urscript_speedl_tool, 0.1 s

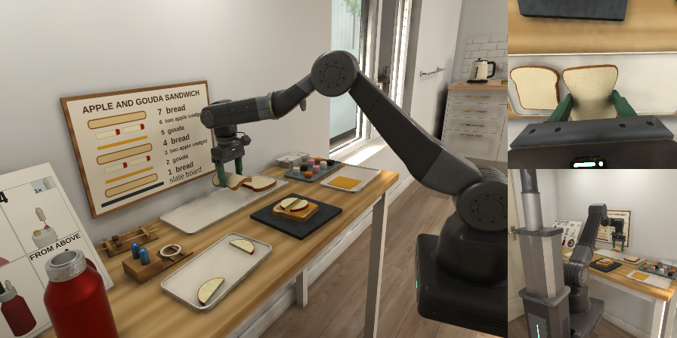R -100 372 951, 2 100 -1, -62 0 -79, 71. Base. Camera 1294, -2 34 94, 100 7 0

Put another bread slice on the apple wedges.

speedl(in_tool([0.003, 0.001, -0.015, 0.00, 0.00, 0.00]), a=5)
rq_move(91)
set_base([0.000, 0.000, 0.00])
